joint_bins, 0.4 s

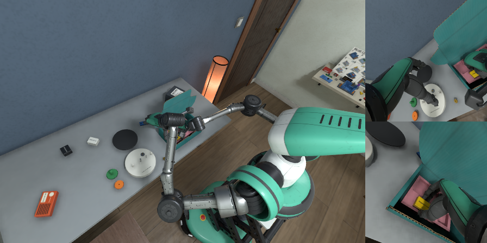R joints 95 1 -94 82 -127 78 -99, 521 146 39, -4 0 -100, 100 9 -4, 27, tips 14 15 125, 21 57 123, 5 57 123, -10 40 66, -21 39 60. L joints 58 51 -15 114 55 -105 28, 515 300 219, 0 0 -100, -100 0 0, 96, tips 15 12 123, 21 -106 124, 4 -106 125, -13 -107 122, -28 -104 102. Torso joints 219. Base. Camera 132 600 904, 40 -49 -78, -63 -77 15

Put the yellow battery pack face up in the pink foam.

128 128 128 128 128 128 128 73 128 128 128 129 129 128 127 128 129 128 128 128 128 128 128 128 128 128 128 128 128 128 255 128 128 128 128 128 128 128 128 128 128 128 128 128 128 128 128 128 128 128
